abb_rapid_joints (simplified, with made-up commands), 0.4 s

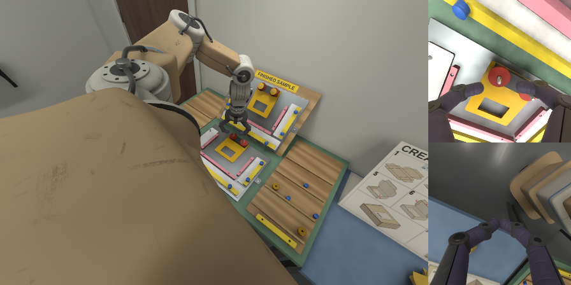R joints 102 49 -115 130 -73 -5 30, 289 -299 147, 0 0 -100, -76 65 0, 0, tips 0 -7 146, 0 6 146. L joints 87 66 -117 89 -59 -1 -100, 333 491 53, 0 0 -100, 83 -55 0, 42, tips 0 30 130, 0 -29 130. Torso joints 591. Base. Head 66 52. Camera 47 70 634, 25 56 -79, 91 -41 0
T_ROB_R: MoveAbsJ [101.8,48.8,-115.0,130.1,-72.6,-4.9,29.9], v10, fine, tool0;
T_ROB_R: g_MoveTo 0.0;
T_ROB_R: Set_thumb [0.0,-7.4,145.6];
T_ROB_R: Set_index [0.0,6.1,146.2];
T_ROB_L: MoveAbsJ [86.7,65.9,-117.5,89.2,-58.8,-1.1,-100.2], v10, fine, tool0;
T_ROB_L: g_MoveTo 42.1;
T_ROB_L: Set_thumb [0.0,29.9,130.1];
T_ROB_L: Set_index [0.0,-28.8,130.3];
Set_torso [591.3];
Set_base [0.0,0.0,0.0];
Set_head [66.0,52.0];

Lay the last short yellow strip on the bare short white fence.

T_ROB_R: MoveAbsJ [102.0,48.8,-114.9,130.1,-72.6,-4.7,29.9], v10, fine, tool0;
T_ROB_R: Set_thumb [0.0,-4.7,144.9];
T_ROB_R: Set_index [0.0,3.1,145.2];
T_ROB_L: MoveAbsJ [95.1,68.9,-115.2,103.0,-68.7,-2.7,-65.9], v150, fine, tool0;
T_ROB_L: g_MoveTo 42.3;
T_ROB_L: Set_thumb [0.0,29.5,130.1];
T_ROB_L: Set_index [0.0,-29.8,130.3];
Set_torso [590.5];
Set_base [0.0,-0.1,0.0];
